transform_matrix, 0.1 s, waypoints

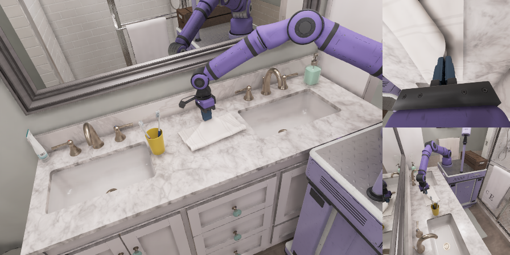R 693 556 975, -10 -1 -100, 99 9 -10, 3. Camera -181 852 1669, 76 -19 -63, -33 -94 -12
matrix: -0.093 0.991 -0.099 0.693 0.996 0.092 -0.014 0.556 -0.005 -0.100 -0.995 0.975; gripper: 0.003

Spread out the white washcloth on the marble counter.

matrix: -0.092 0.991 -0.095 0.699 0.996 0.092 -0.012 0.557 -0.004 -0.096 -0.995 0.971; gripper: 0.004
